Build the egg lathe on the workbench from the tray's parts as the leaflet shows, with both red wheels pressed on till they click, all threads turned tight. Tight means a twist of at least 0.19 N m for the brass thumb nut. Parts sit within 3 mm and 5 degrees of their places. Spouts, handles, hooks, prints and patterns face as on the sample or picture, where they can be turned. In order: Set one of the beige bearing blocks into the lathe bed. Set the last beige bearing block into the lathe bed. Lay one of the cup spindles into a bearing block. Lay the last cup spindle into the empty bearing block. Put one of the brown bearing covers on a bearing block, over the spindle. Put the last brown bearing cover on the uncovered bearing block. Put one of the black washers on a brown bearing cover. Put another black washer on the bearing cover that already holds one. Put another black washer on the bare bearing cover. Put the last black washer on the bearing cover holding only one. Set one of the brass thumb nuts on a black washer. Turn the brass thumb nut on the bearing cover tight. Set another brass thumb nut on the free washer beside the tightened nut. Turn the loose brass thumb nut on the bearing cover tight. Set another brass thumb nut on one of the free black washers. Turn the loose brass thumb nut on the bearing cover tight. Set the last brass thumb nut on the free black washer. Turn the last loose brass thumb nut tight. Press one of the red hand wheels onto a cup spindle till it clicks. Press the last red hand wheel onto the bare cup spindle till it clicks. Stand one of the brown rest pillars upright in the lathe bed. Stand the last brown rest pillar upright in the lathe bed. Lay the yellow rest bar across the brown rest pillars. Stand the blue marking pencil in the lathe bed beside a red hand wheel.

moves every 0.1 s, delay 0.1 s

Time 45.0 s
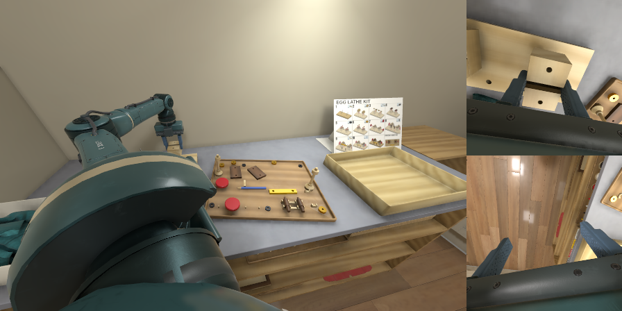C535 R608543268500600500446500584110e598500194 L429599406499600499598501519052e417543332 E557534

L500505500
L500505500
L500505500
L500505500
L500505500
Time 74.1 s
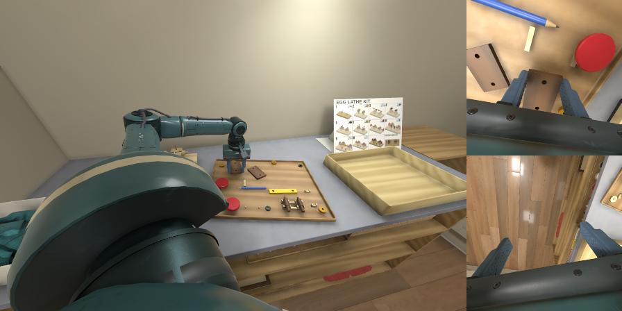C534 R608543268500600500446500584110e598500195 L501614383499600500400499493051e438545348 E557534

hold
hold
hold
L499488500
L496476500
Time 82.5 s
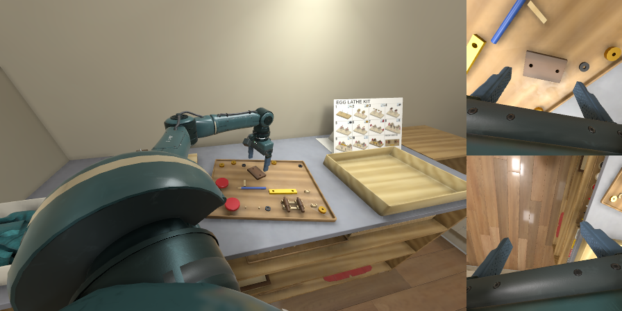C535 R608543268500600500446500584110e598500194 L526610390498600499450500586100e461551355 E557534

hold
hold
L500506500
L500513500
L500518500500500499500
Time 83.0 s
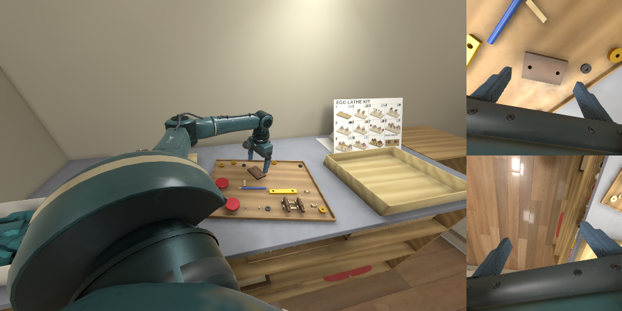C534 R608543268500600500446500584110e598500194 L526612390498600499450500586100e461552354 E557534

L500519500
L500517500
L500514499
L500509500
L500505500
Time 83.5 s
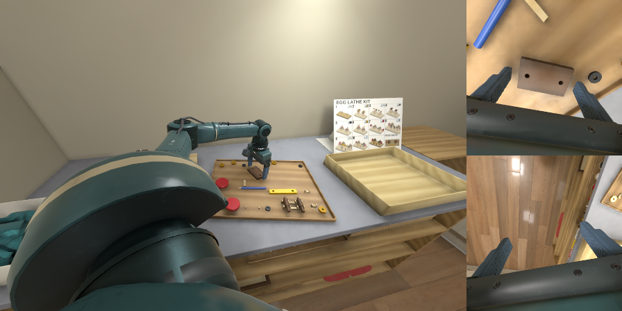C535 R608543268500600500446500584110e598500194 L526621389499600499450500586100e461554354 E557534

hold
hold
L500500500500500500460
L500500500500500500460
L500500500500500500460
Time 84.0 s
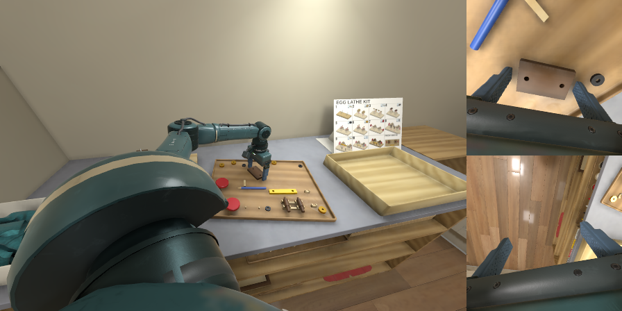C535 R608543268500600500446500584110e598500194 L526623389499600499450500586094e462555354 E557534

L500500500500500500460
L500500500500500500490
L500500500500500500490
L500499500500500500490
L500496500
L500491500
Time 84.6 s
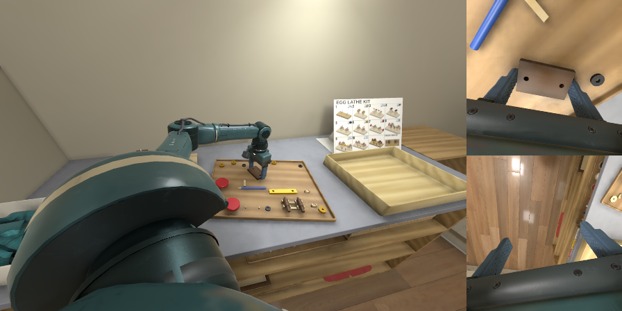C535 R608543268500600500446500584110e598500194 L526623389499600499450500586079e462555354 E557534

L500484500
L500480500
L500480500
L500483500
L500490500
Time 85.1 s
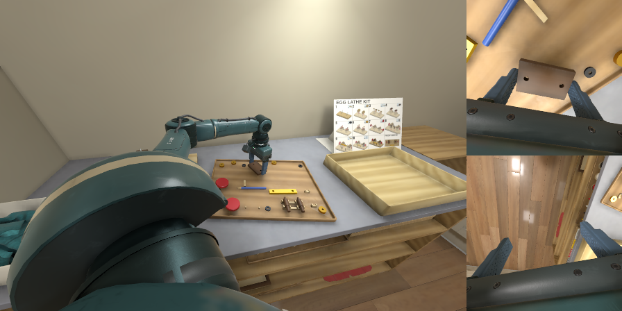C535 R608543268500600500446500584110e598500194 L526615390499600499450500586079e461553354 E557534

hold
hold
hold
L499488500
L496476501
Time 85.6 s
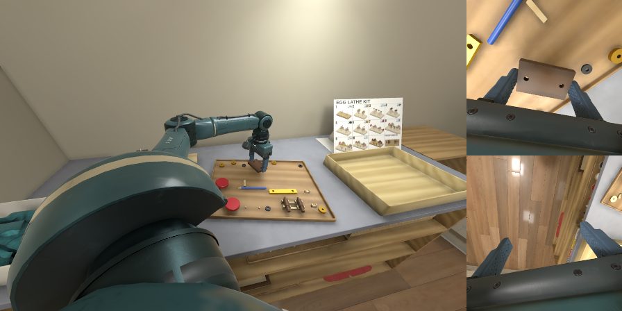C535 R608543268500600500446500584110e598500194 L526612389499600499450500586079e461552354 E557534

L481471503
L464473506500502500500
L449476509500504500500
L442481510500506500500
L439485510500507500500
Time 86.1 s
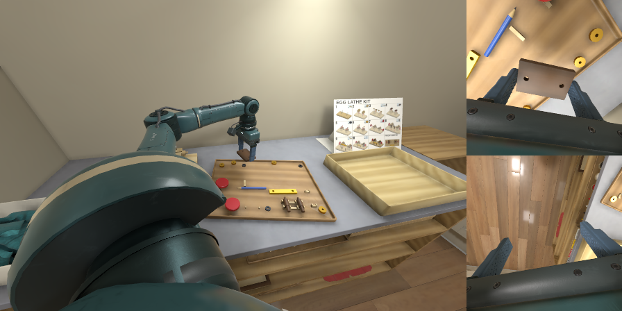C535 R608543268500600500446500584110e598500194 L509598393500600500453500588079e449547352 E557534

L438488510500508501500
L438489511499508501500
L438489511500508500500
L438490511500508500500e471493481
L438490511500508500500e476496482
